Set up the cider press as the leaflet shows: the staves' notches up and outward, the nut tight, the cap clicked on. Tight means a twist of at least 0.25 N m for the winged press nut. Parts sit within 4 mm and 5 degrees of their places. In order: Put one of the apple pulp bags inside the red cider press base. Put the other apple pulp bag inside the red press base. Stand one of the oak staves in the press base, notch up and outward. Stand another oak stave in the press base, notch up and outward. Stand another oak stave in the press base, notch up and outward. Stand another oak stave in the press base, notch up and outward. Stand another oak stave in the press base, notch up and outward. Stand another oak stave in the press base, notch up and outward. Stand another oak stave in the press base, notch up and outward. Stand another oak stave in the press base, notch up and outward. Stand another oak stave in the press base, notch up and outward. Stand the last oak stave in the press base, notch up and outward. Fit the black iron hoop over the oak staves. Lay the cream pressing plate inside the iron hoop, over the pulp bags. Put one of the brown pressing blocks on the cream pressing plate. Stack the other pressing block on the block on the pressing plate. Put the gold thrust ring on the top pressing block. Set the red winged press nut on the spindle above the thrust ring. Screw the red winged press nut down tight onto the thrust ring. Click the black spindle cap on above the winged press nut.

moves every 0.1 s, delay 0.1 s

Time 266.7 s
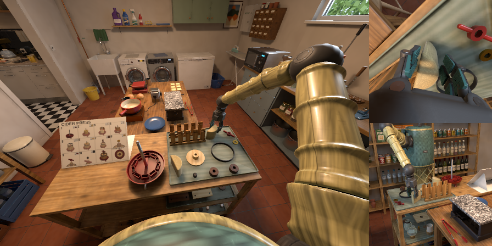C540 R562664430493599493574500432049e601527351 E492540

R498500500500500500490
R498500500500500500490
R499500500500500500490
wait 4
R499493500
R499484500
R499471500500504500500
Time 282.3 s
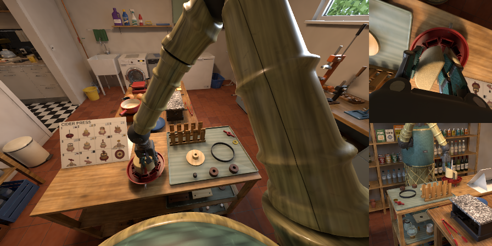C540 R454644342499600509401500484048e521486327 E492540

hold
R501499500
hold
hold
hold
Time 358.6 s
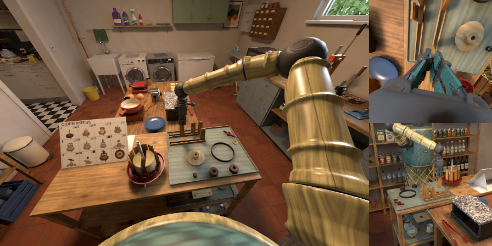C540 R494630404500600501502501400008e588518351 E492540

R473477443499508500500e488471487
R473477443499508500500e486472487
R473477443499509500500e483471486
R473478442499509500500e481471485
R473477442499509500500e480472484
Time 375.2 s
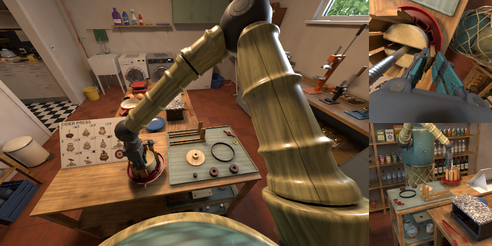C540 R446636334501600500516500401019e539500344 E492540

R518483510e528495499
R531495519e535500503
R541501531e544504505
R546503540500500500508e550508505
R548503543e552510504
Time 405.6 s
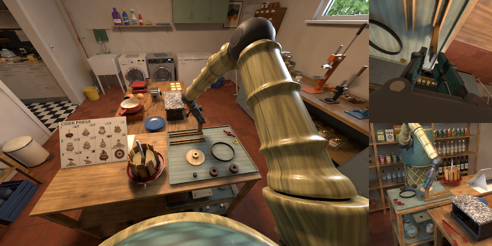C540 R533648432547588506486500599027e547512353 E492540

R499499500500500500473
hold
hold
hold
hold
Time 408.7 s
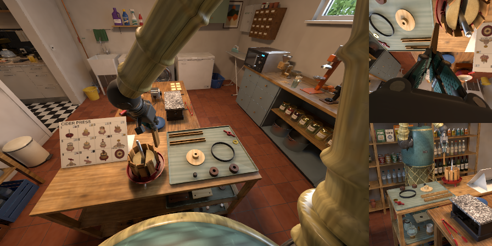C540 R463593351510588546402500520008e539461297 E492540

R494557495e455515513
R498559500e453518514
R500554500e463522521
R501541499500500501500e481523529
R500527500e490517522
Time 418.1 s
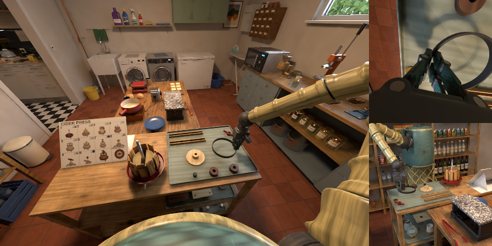C540 R587658385501600501400501498007e637514318 E492540

R479439495e500472474
R462446490e488471484
R448458487e477472497
R440469484e471474505
R437474483e467476509
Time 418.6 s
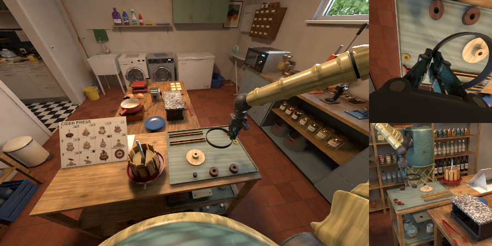C540 R567632379501600501400501498007e629497312 E492540

R436475483e465478508
R436475483e464480508
R436475482e464481507
R436474483e463481506
R437475483e463483505
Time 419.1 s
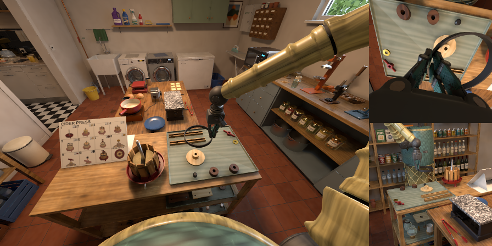C540 R532619370502600501400502498007e607484316 E492540

R436475482e462484504
R435475482e461485503
R436474483e461487502
R436474483e460488501
R436474483e460489500
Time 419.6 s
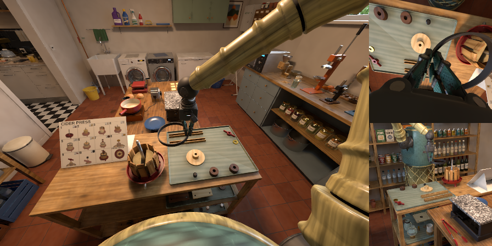C540 R498605361502600501400502498007e583475317 E492540

R436475483e459490500
R436478483e458492500
R438485484e457496502
R450508487499500502500
R465533491
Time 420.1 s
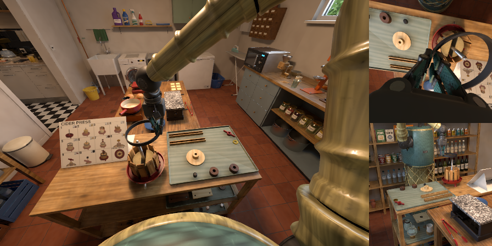C540 R466598353502600500400502498007e558472318 E492540

R482550496
R494554499e473518520
R499545499e481516518
R501531500e486511512
R500516500e493506506
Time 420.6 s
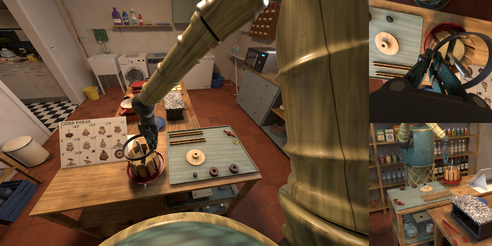C540 R462623351501600500400501498007e542480326 E492540

R500507499e499503503
R500502499
R500501500
R500501500500500501500
hold
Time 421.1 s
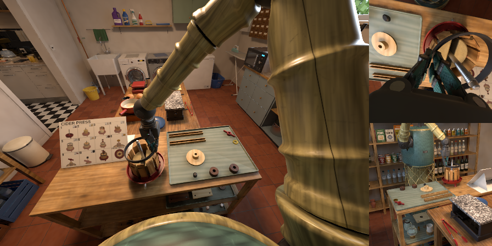C540 R462625351501600500400501498007e541481327 E492540

hold
hold
R499500500
R499501499
R500503499
R500504499
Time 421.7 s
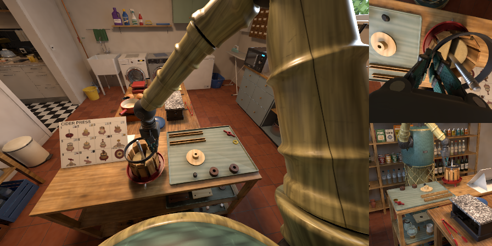C540 R462626351501600500400501498007e540481327 E492540

R499504499500500500500
R499504499
R499504499501500500500
R500503499501500500500
R500503500
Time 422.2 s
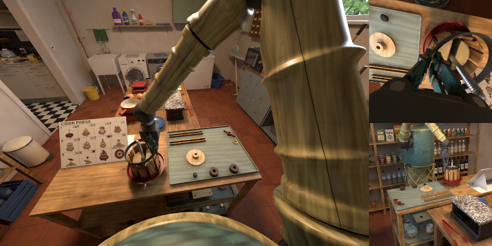C540 R461629351502600501400502498007e537481327 E492540

R500504500
R500505500
R500504499
R500504499
R500504500
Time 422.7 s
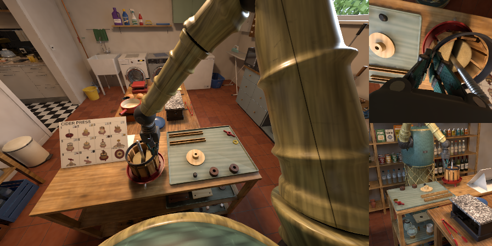C540 R461632351502600501400502498007e535482328 E492540

R499504500
R499504500
R500503500
R500503500
R500503499500500500514e500503503
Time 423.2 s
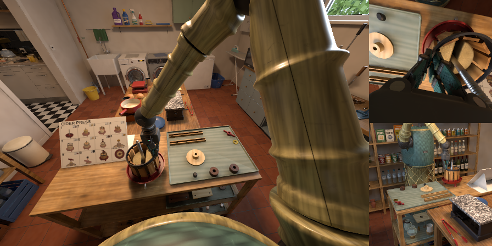C540 R461634351502600501400502498007e533484329 E492540

R500501499500500500511
hold
R500501500500500500500
hold
hold
hold
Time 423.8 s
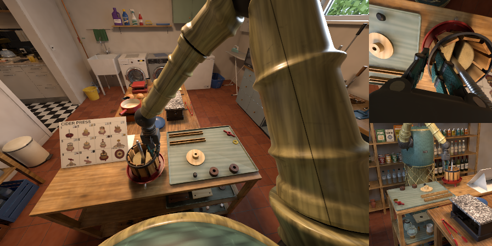C540 R461634351502600501400502498018e534484330 E492540

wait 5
R500493500
R501485500501500500500
R505482501504499500500
R512485504507498500500
R525497510510498500500
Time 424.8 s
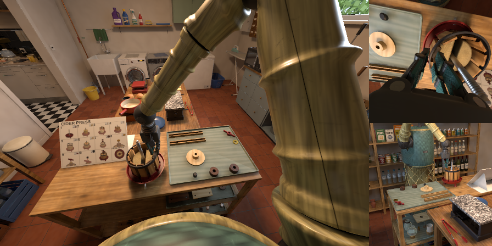C540 R463629352502600505400502497018e535478323 E492540

R535509514510498501500e494485479
R525509509506498501500e505496496
Re516506511
Re523511519
Re525514521
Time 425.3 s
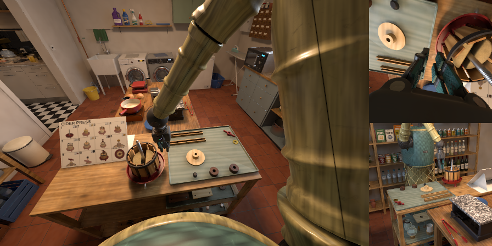C540 R474631356500599516400501495018e541477323 E492540

R500500500e527517522
Re528519523
Re528521523
Re528523522
Re528526522
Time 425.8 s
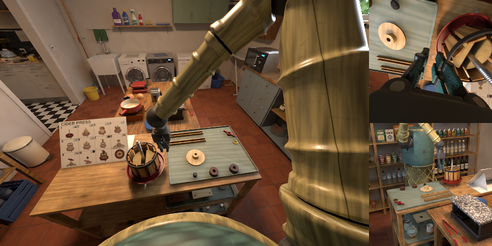C540 R474631356501599516400502495018e556488335 E492540

R507503503502500500540e527522518
R530512512508499501540e524507504
R549520519514497501540e523496494
R557521520516496502540e527498494
R559521521515496502540e535507499
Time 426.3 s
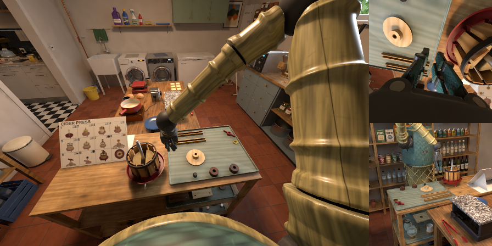C540 R488637362499595530400501492024e571492338 E492540

R559523522515497502530e549520506
R556525520515497502500
R546527516512497501500
R532529511509498501500
R515530505e526542517
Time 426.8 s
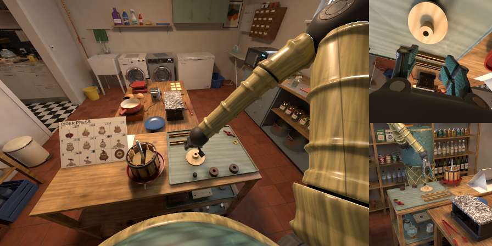C540 R516650372492585552401500486064e597509343 E492540

R504526501e511534516
R501516500
R500506499
R500502499
R500502499
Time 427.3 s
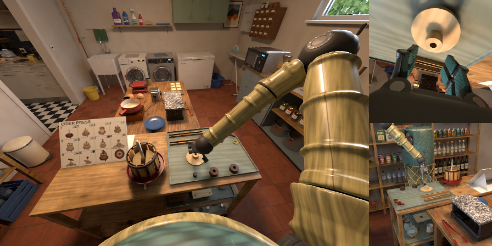C540 R519659373492584554401500486064e600519348 E492540

hold
R500501500
hold
hold
R500506500
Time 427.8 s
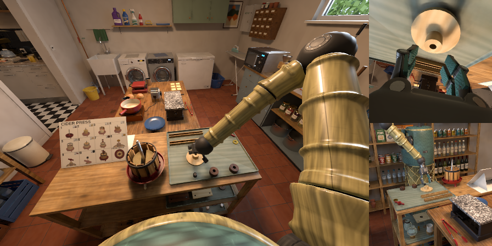C540 R519660373492584554401500486064e600519348 E492540

R500513501
R500518501
R500519501
R500517500
R500513500
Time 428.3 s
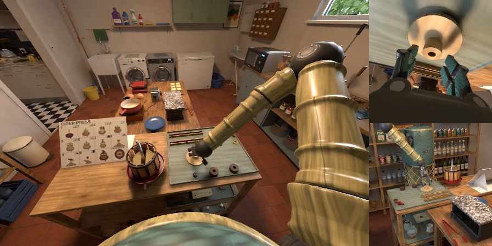C540 R519668374492584554401500486064e600528352 E492540

R500507499
hold
hold
R500499500500500500460
R500500500500500500460
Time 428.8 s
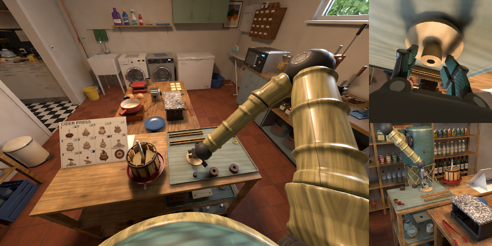C540 R519671373492584554401500486064e600530353 E492540

R500500500500500500460
R499500500500500500460
R499500500500500500490
R499500500500500500490
R500500500500500500490
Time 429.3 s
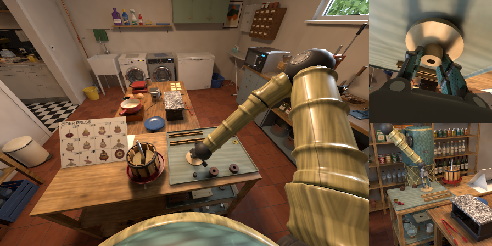C540 R519671373492584554401500486042e599530353 E492540

hold
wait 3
R500493500e499492497
R500484500e500484492
R499471500e503473486
R499460499e504462479
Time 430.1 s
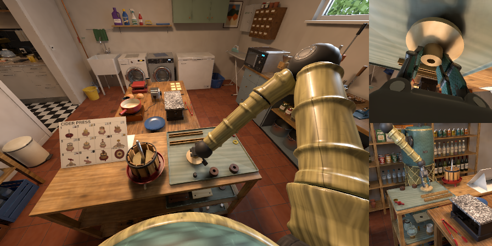C540 R519664373492584554401500485042e600523350 E492540

R498447499e502450471
R494439499e499444465
R481439499e485445467
R466445498e470451474
R452455497e457460483
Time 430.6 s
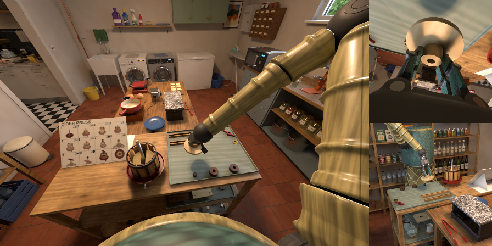C540 R511634373492584554401500486042e595496334 E492540

R444463496e450468489
R441467496
R441468496
R441467496
R442468495
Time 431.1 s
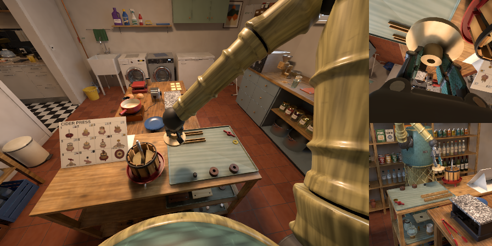C540 R480615371493584554401501486042e567481327 E492540

R443467495e464489491
R443468496e467493493
R444469496e467494493
R447471496e469496494
R456476497e474498495
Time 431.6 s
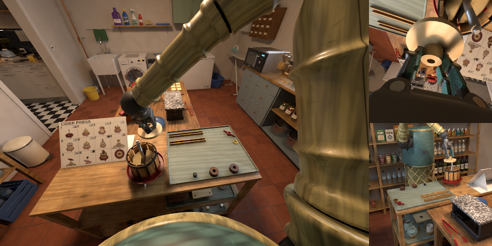C540 R449598368493584554401501486042e548476323 E492540

R467484498e480499497
R482498499e486502501
R493509499
R498510500
R500505500
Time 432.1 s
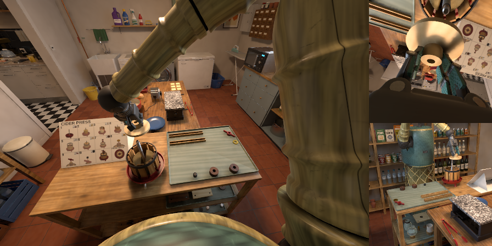C540 R440597368493584554401500486042e539477323 E492540

R500502499
R500501499
R500501500
R500501500
hold
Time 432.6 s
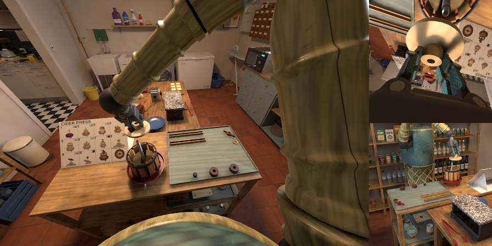C540 R440599368493584554401500486042e539478323 E492540

hold
R501500492
R502501485
R504501476e499494492
R505501470500500499500e499493491
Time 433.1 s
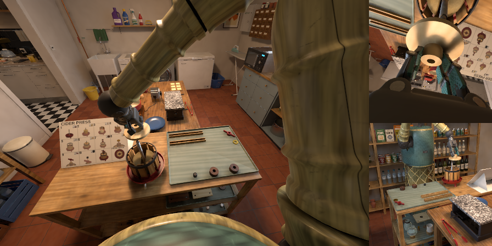C540 R441599362492584554401500486042e539476321 E492540

R505503472
R504506477
R502510486
R500512495
R499512500
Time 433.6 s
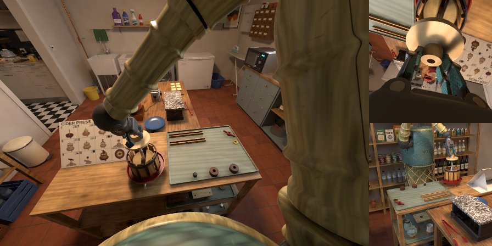C540 R442603352493584554401501486042e535474318 E492540

R500512500e494506506
R500516499e492508508
R500523500
R500527500
R500528499
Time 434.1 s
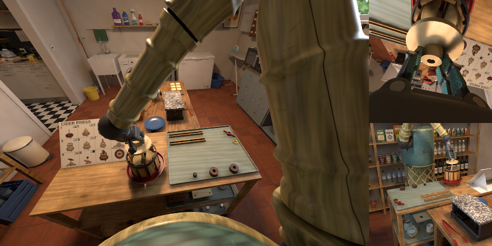C540 R442614352493584554401501486042e528478321 E492540

R500527499e485514511
R500527499e485515513
R500528500e485515512
R500528500e485516511
R500525499
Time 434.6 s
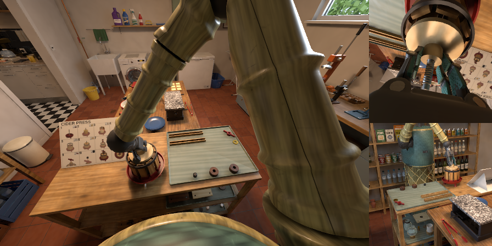C540 R442630352493584554401501486042e519487327 E492540

R500521499
R500516499
R500509499
R500504499
hold
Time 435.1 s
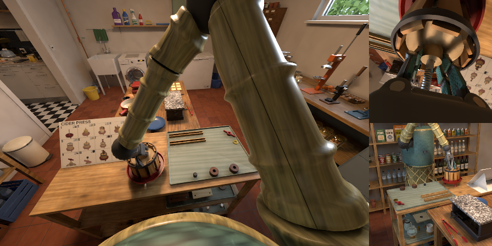C540 R442637352493584554401501486042e515491330 E492540

hold
R500500500
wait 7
R500500500500500500515
R500500500500500500514
hold
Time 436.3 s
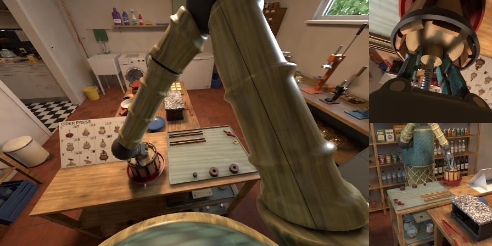C540 R442637352493584554401501486054e515491330 E492540

hold
hold
hold
hold
hold
R500494499
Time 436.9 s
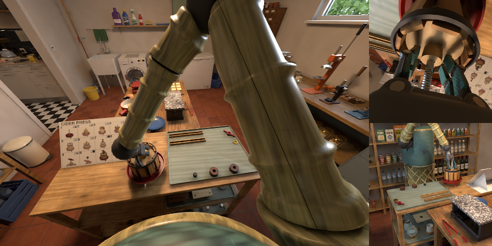C540 R442637352493584554401501486056e515491330 E492540

R500486498
R501476494499499500500
R502468487497499500500
R503465476496499499500e524478485
R503468467494499499500
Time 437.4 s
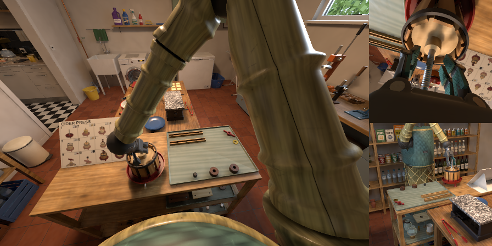C540 R443624346493586551401501484056e523482324 E492540

R504482468494499499500
R509498475494499499500
R524511489494499499500e521504511
R541517502493498499516e535508519
R554521508492498499500e546509521
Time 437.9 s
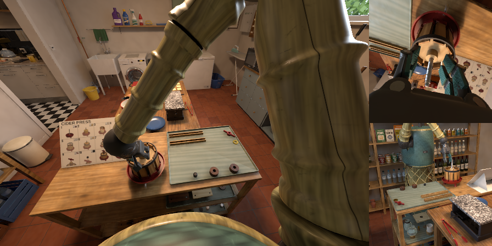C540 R454623336493591541402501482058e536480325 E492540

R560523509492498499500e551512520
R560524508492498498500e553514517
R560523508492499498500e554515515
R560523508492499498500e554515512
R560523508492498498500e554516508
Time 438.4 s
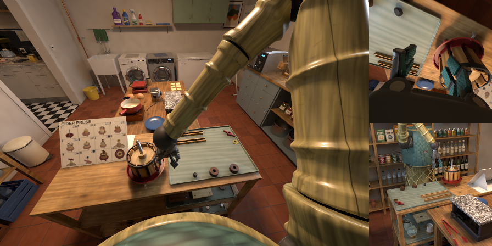C540 R487636341494596526402500478072e566487334 E492540

R560523508492498497500e554516504
R560523508492499497500e553516501
R560523508493499498500e551516498
R560522508493499498500e549516495
R560522509492498497500e547517493
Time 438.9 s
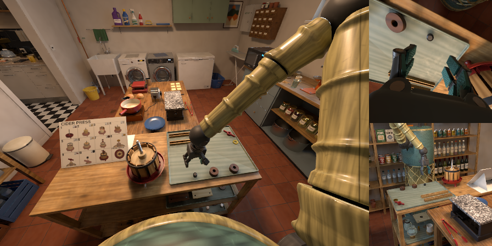C540 R520649345496599511403499475072e596497334 E492540

R558522509493498497500e544517491
R551520508494499497500e537516492
R541517506495499497500e527514495
R525517504
R510517503499500498500
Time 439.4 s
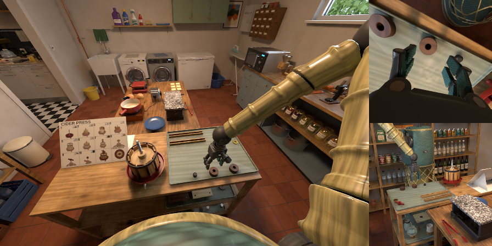C540 R544660348498600500404499472072e614506331 E492540

R501511502
R499505500
R500501500
R500501500
hold
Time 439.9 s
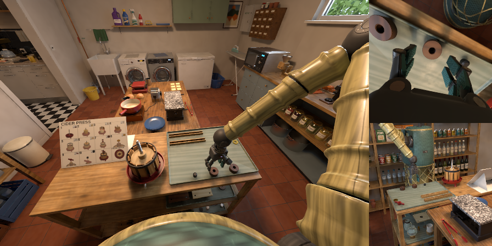C540 R545664349500600500404500472072e613508334 E492540

R499501500
hold
hold
hold
R499506500
R499513500
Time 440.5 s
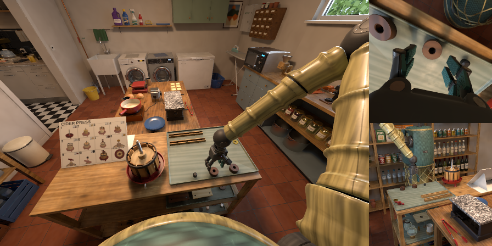C540 R545664349500600500404500472072e612509335 E492540

R499519500e497515512
R499520500
R500518499
R499514500
R499507500
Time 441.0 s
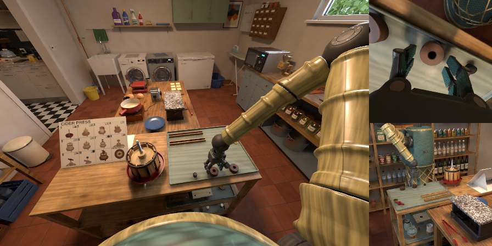C540 R545674348500600500404500472072e609516341 E492540

hold
hold
R500500499500501500460
R500500500499501500460
R500500500500500500460
